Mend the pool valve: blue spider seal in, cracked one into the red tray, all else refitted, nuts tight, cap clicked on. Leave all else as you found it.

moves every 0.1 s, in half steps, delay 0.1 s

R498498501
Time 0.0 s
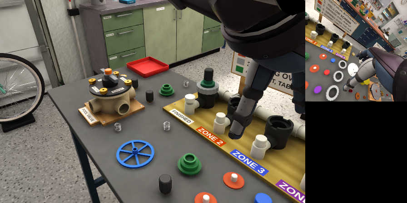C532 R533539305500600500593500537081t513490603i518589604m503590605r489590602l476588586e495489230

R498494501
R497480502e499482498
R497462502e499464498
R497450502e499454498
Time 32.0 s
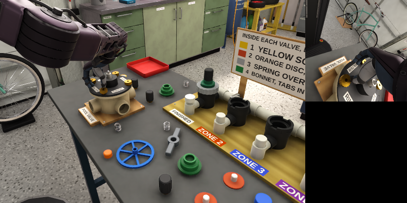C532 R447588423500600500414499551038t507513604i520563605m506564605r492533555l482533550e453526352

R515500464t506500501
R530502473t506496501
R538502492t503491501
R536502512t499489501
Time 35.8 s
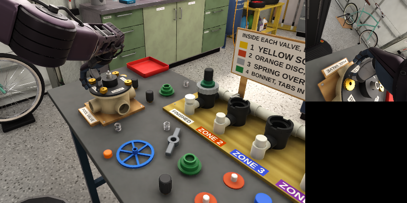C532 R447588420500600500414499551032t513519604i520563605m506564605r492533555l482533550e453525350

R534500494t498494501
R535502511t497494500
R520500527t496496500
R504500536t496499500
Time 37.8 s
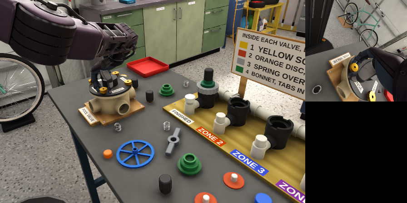C532 R456588417500600500414500552028t512516604i520557605m506557605r492533555l482533550e453524350

Rt501504500i500499500m500499499
Rt501509499i499497499m499497498r500501499l500500499
Rt501513498i499496498m499496498r500500497l500500498
R500500500500498500500
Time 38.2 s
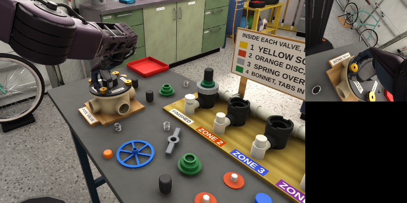C532 R456588417500600500414500552024t513518604i520555605m505555605r492533555l482533550e453524350

R500500500500484500500t501508498i499494498m500494498r500500498l501500498
R498498501500474500500i499493499m500494498r500500498l501500498e510494522
R498494501500474500500r500500498
R500490500500482500500t500507499r500500498l500500498
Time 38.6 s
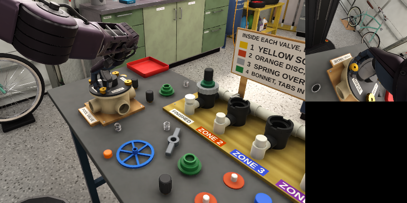C532 R456588417500600500410500543017t513524603i520554605m505554605r492534552l483533547e454524352

Rr500500498l500500498
Rr500500498
Rt500507498r500501498l500501498
hold
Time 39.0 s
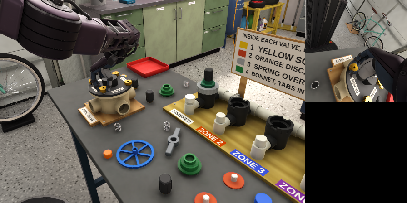C532 R456587417500600500407500536017t513524604i520554605m505553605r492533550l483533545e455523354

hold
R500490500e506484498
R499478498r499501499l500501499e511472495
R499478487500504500500e509470480
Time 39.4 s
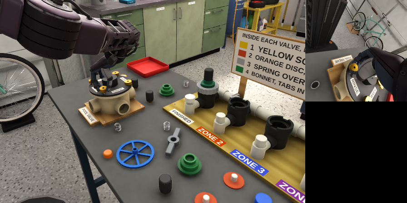C532 R456586417499600500407499536017t513524604i520554605m505553605r492534548l482534544e455522354

R494490466500508500500t500510498i499493499m500494499
R494514442500512500500
R492536422500516500500
R491556413500520500500
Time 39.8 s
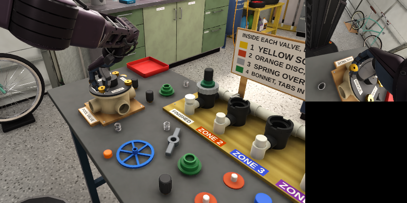C532 R456585410500600500408500540017t513523604i519553606m505552605r491535547l482535543e456517347

R493568412500520500500
R494576421500520500500
R493580431499518498500
R495572448499516498500
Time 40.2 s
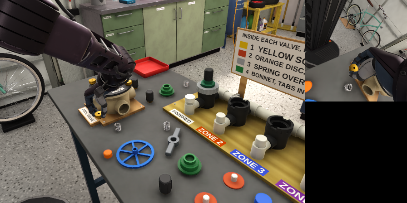C532 R455598393499600501415499553017t513522604i519552606m505552605r491535547l482535543e452515336

R496560472500512500500
R498544489
R499528498499502498500
R498514501
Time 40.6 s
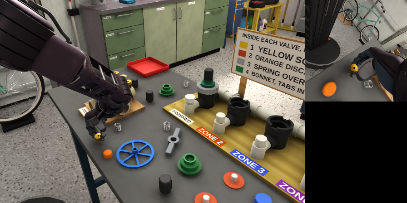C532 R454611385499600501420499560017t513522604i519552606m505552605r491535547l482535543e449520336

R498506501
hold
hold
Rt501508498i500496498m500496498r500501500
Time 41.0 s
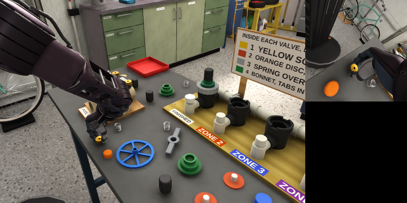C532 R455613385500600500420500560017t512522604i519552606m505552605r491535547l482535543e449522336

Rt500502500i500499500m500499500
Rt500499500i500501500m500501500r500499500
R498498501t500497500i499504500m500504500r500499500
R498486501t500495500i500507500m500507500
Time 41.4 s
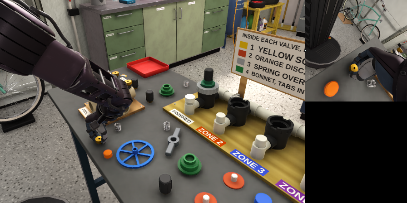C532 R454613385500600500420500560020t512521604i520553606m505553606r492535547l482535543e449522336

R499468503t500490499i500513499m500512499r500499502l500498502
R505440516500506500500t500494500i500509500m500509500r500499505l500498505
R513420532500512500500t500498500i500504500m500505500r500500504l500499503
R521418551500522500500r500500503l500500502
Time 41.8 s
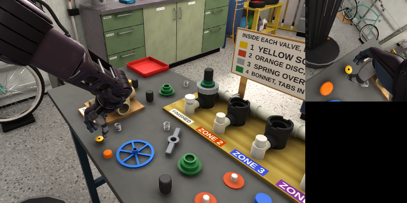C532 R455605387500600500422500562038t512513604i520565606m505564605r492534551l482533546e450517334

R526428562501532502500r500500502l501500501
R527442564501538502500
R526454559500540500500r500500502l500500501
R522466552500540500500r500500502l500500501
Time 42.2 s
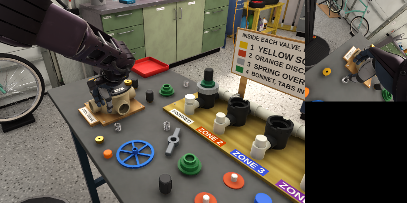C532 R461591399500600500438500578037t512515604i520564606m505564605r492534553l482533547e452511334

R518472550500540500500l500500501
R518476546500540500500r500500502l500500501
R515480542500540500500r500500501l500500501
R516484540500540500500l500500502
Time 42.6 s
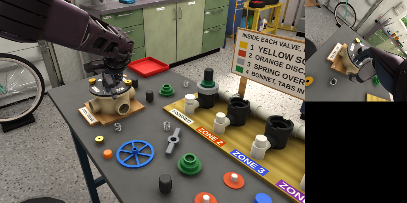C532 R465585408500600500462500593037t512515604i520564606m505564605r492534555l482533549e453510335

R513484539502540499500
R515486538502540499500
R514488536500540500500
R513490535500542500500
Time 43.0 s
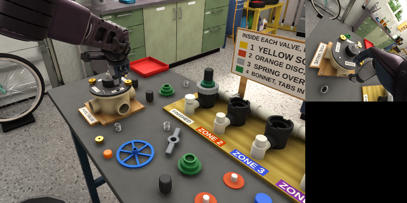C532 R469582416500600500489500599037t512515604i520564606m505564605r492534555l482533550e454510336

R511492536500542500500
R512494533500540500500
R511496531500540500500
R512498530500540500500
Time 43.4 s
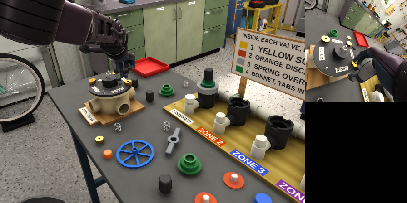C532 R472581423500600500518500598037t512515604i520564606m505564605r492534555l482533550e455512339

R512502530502542499500
R510508527500542500500
R508512523500540500500e496528524
R506520517500534500500
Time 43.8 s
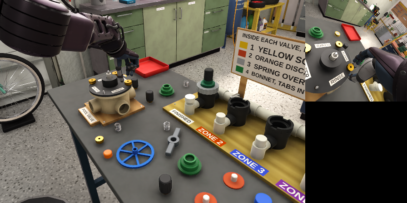C532 R474582429499600500545500589037t512515604i520564606m505564605r492534555l482533550e454518343

R502526511502526499500
R498528504500516500500
R497524499499506498500t500505500i500494499m500495500
R497514499
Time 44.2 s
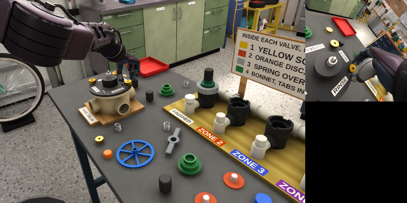C532 R475587430499600500559500581036t512515604i520564606m505564605r492534555l482533550e453523347

Ri500494500m500495500
R498500501t500504500i500496500m500495500
Rt500504500i500496500m500495500
Rt500504500i500495500m500495500
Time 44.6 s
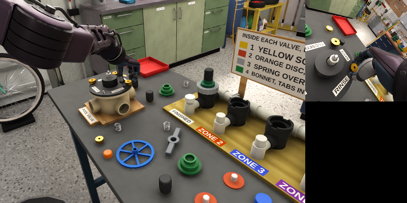C532 R475589430500600500559500581024t512520604i520557605m505557605r492534555l482533550e452525347

Rt500504500i500495500m500495500
Rt500499500i501500500m500495500
Rt500499500i500501500m500497500
Rt501513496i499493497m500494497r500500499l501500499
Rt502524492i498487496m500490494r500500497l501500498
Rt502517495i499491497m500493496
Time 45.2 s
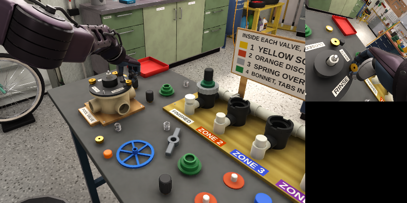C532 R475589430500600500559500581019t512522604i520554605m505552606r492534555l482533550e452525348

R496498500t502519494i498490497m500491496l501500498
Rt502522492i498488496m499490495r500500498l501500498
Rt502523491m499489495r500500498
Rr500500498l500500498
Rr500500498l500500498
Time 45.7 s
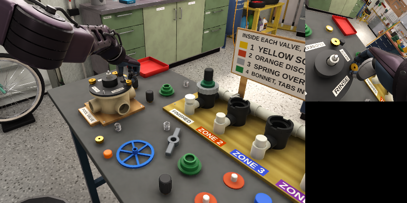C532 R475589430500600500559500581016t513524604i520553605m504552605r492534552l483533547e452525347

Ri498487496r500500498
R496498500500482500500r500500498l500500498
R496498500498452501500
R496500500498428501500t502523492i497486495m500488495r500501498l500501499
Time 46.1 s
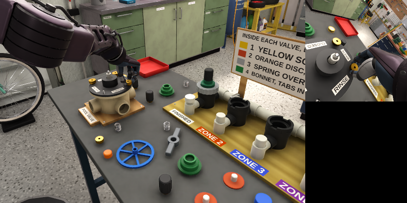C532 R475589430500600500552500585015t512525604i521553605m504552605r492533549l482533545e453524347

R497500499500422500500t503526490i497485494m500486494l500501499
R497498499500426500500t504529487i497483493m500485492
R499498498500426500500t505531486i497482493m500484492r499501499l500501499
R499500498500420500500
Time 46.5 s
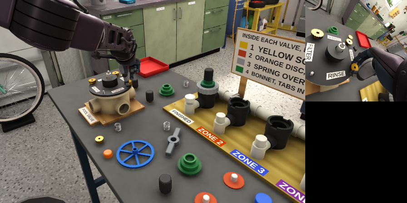C532 R475589430500600499502501600014t512525604i521552605m503552605r492534548l482534543e456518349

R497498499501408502500t505531485
R496498500503416501500t502518494i497490497m502491496
R496498500503452501500t500501500i500498500m502500500r501500500
R496498500499502498500t500498500i500501500m500503500e503492498
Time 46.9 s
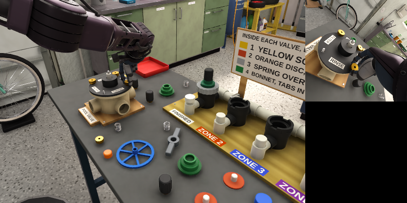C532 R475589430499600500448499585014t512525604i521553606m502551604r491535547l482535543e456522358

R497498499499552498500t500496500i501503500m500505500e502480463
R496498500500566500500t500492499i500510499m500510500r500500501l500500501
R495498503502542499500t501490500i500512499m502510500l500499503
R495498508t501494500i499508499m502507500r499499505
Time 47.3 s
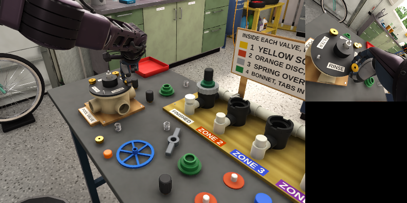C532 R475588430500600500475500597027t512519604i522559605m502559605r492535548l482535543e457519354

R497500507500502500500i499503500m502503500l500499505
Rr500499503l500500503
Rm501501500r500500502
Ri499499500r500500502l500500501
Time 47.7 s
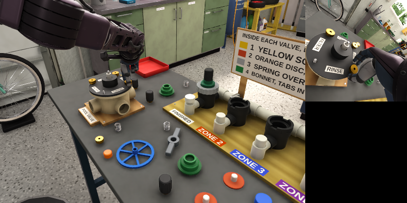C532 R474588431500600500478500597037t513514604i520564605m505564605r492534552l482534548e457519354

R499498503
R506500517r500500502
R513500535r500500502l501500501
R507500541
R496498541t499504500
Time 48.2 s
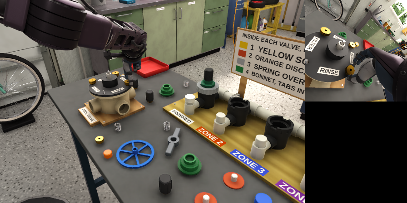C532 R476589435500600500478500597041t513510604i520564605m505564605r492534555l482533549e457520357

R478498533t501507500l500499501
R466498522t503508500
R462500501t505506500
R466500481
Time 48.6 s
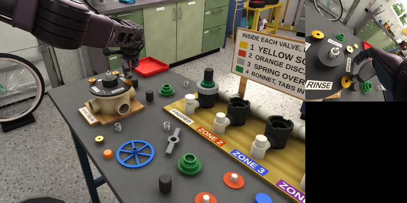C532 R473588441500600500477500597034t510517604i520564605m505564605r492534555l482533550e457521362

R482498469t504500501
R499498462
R517500468t501496501
R530500480t499493501
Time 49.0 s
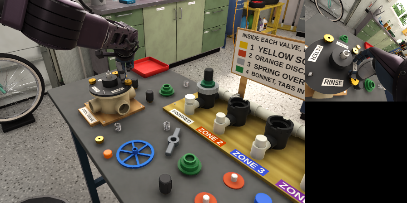C532 R470588435500600500477500597030t517522604i520564605m505564605r492534555l482532550e457520356

R533500500t497493500
R529498519t493494500
R516498535t492499499
R499498543t493503499
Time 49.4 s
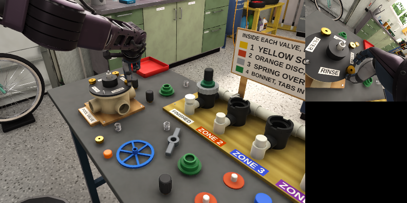C532 R476588435500600500478500597042t516509605i520564605m505564605r492534555l482532550e457520357

R481498536t496507499
R467498523t500508500e504496507
R463498502t503507500
R468498483t505504501
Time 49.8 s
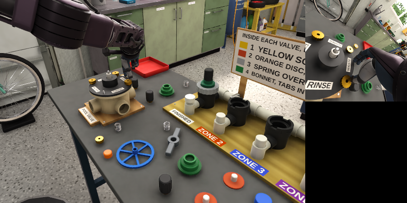C532 R473588441500600500477500597037t507514604i520564605m505564605r492534555l482532550e457521361

R481498467t506501501
R498500461
R517500468t503494501
R531500478t500492501
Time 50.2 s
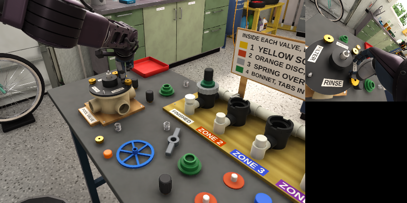C532 R470588435500600500477500597029t516522604i520564605m505564605r492534555l482532550e457519356

R533500500t497492500
R532500520t494494500
R516500535t493498500
R501498542t493503500
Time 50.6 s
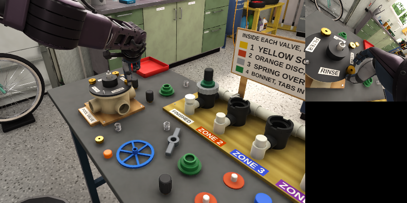C532 R476588435500600500478500597042t516509605i520564605m505564605r492534555l482532550e457520357

R481498536t496507500
R467498523t500509500
R463498502t503508500
R468498483t506505500
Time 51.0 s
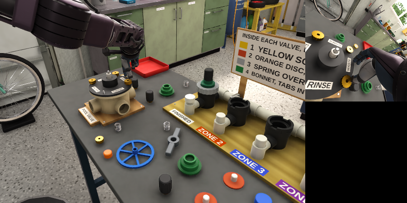C532 R473588441500600500477500597037t507514604i520564605m505564605r492534555l482532550e457521361

R481500467t506502500
R498500461t506498500
R518500465t504495500
R531498475t500493501
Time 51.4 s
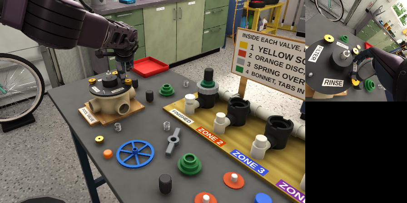C532 R470588435500600500477500597031t516520604i520564605m505564605r492534555l482532550e457520356

R526498488t497494500
Rt496497500
Rt497499500
Rt498501500
